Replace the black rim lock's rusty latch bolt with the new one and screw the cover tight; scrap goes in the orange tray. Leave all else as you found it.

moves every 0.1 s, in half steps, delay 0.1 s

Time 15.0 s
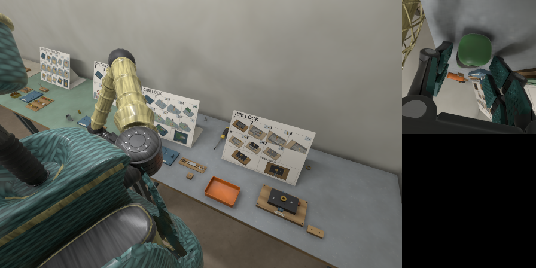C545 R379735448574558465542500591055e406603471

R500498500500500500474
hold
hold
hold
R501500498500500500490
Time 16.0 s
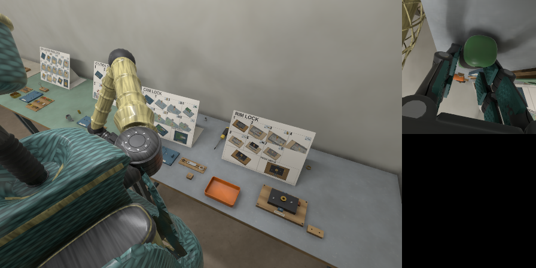C545 R380735448574558465542501591033e406603471

R493446494494494507500
R487428486485484516500
R485422473474472526500
R480422463462458537500
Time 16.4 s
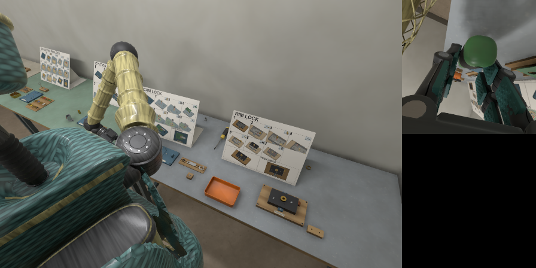C545 R378724446571562467534511594033e410595471

R479426458456448543500
R481428457453440547500
R483428458455438547500
R484430462460436544500
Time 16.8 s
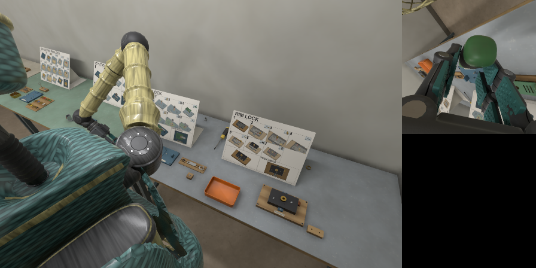C545 R373708437561574473485545588033e425586473

R484434468462434543500
R485438475465430542500
R486442483467428540500
R490450491470426539500
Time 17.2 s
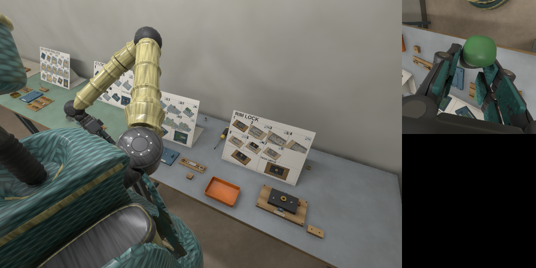C545 R370693431547586479431550552032e440582474

R494458498474424538500
R501464504479422536500
R510470509483420535500
R514478515486418533500
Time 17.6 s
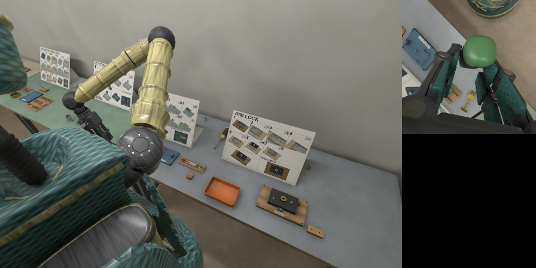C545 R369685431532594486405531495032e454582474

R517484520488418532500
R517492528493416529500
R515496536496416528500
R509502540501418525500
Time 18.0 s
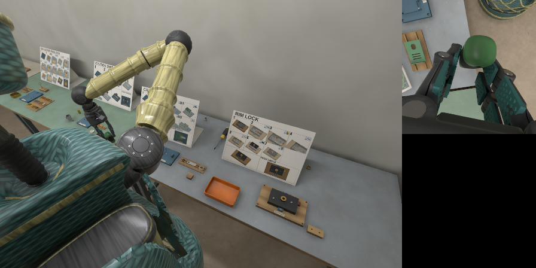C545 R373682437515599494423508437032e472587473

R504506543503426524500
R500506535503442518500e546530493
R499504525503460511500e531522494
R499502512505478506500
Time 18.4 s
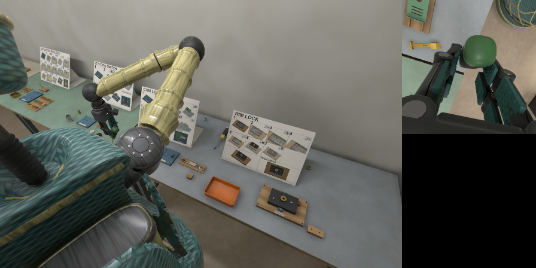C545 R374683445502600499461499408032e486592471

R497500503
hold
hold
R501500498
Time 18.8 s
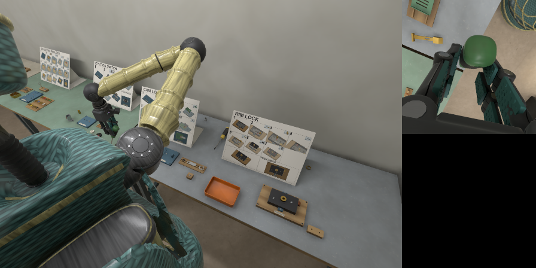C545 R374683446500600501467501406032e487593471

B500500497
B500500491
B500500485
B500500479
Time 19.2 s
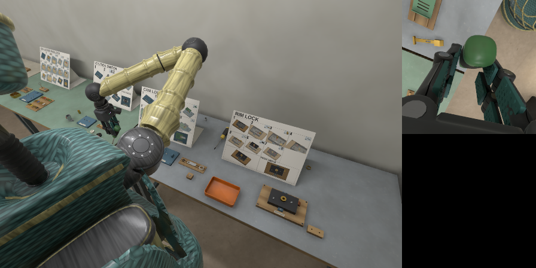C545 R376683447500600500465501406032e489593470

B500500472
R502498501 B500500466
B500500461
B500500455
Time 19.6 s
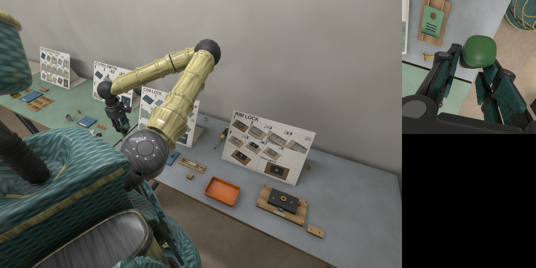C545 R390683451500600500457500410032e503593463

B500500449
B500500444
R501498498 B500500440
B500500435
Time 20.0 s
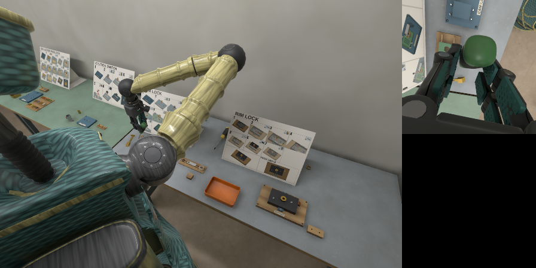C545 R415683453500600500443500418032e527593449

B500500431
R501498498 B500500428
B500500424
B500500421
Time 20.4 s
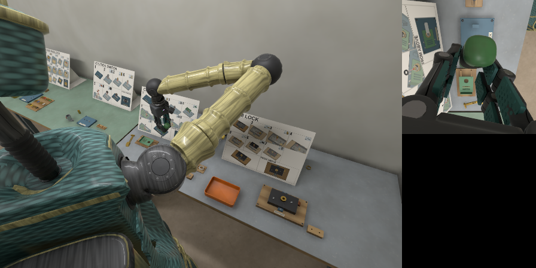C545 R448683451500600500427500431032e556594424

B500500420
B500500417
B500500416
B500500414
